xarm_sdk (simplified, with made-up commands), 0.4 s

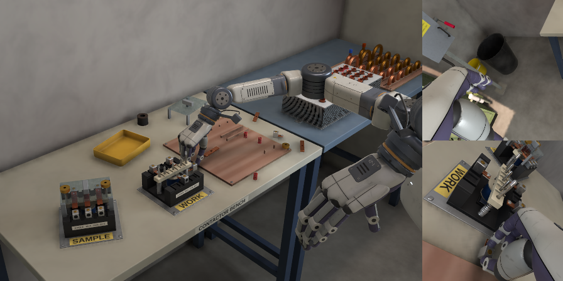R 643 -429 18, 4 3 -100, 85 52 5, 5, tips 15 31 124, 16 59 125, 6 44 71, -10 40 63, -21 40 57. L 527 337 390, 0 0 -100, -100 0 0, 96, tips 15 12 123, 21 -106 124, 4 -106 125, -13 -107 122, -28 -104 102. Base. Camera 836 895 904, -16 -84 -51, -99 17 3
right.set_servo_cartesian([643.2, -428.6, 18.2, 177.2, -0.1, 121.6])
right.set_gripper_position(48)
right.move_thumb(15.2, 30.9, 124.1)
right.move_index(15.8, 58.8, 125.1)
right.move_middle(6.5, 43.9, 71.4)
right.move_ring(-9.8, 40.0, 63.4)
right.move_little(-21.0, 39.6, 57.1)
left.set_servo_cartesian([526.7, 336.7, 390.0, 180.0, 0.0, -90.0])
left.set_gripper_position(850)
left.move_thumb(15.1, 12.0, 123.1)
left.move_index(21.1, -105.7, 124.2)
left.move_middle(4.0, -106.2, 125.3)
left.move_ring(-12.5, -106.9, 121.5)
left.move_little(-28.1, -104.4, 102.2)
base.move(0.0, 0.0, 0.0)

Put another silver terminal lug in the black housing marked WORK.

right.set_servo_cartesian([644.4, -427.0, 83.7, 177.6, -0.1, 113.2])
right.set_gripper_position(0)
right.move_thumb(17.1, 45.7, 120.1)
right.move_index(17.7, 45.9, 121.2)
right.move_middle(6.5, 44.0, 66.5)
right.move_ring(-9.7, 40.1, 58.7)
right.move_little(-21.0, 40.7, 53.8)
left.set_servo_cartesian([526.6, 336.8, 390.0, 180.0, 0.0, -90.0])
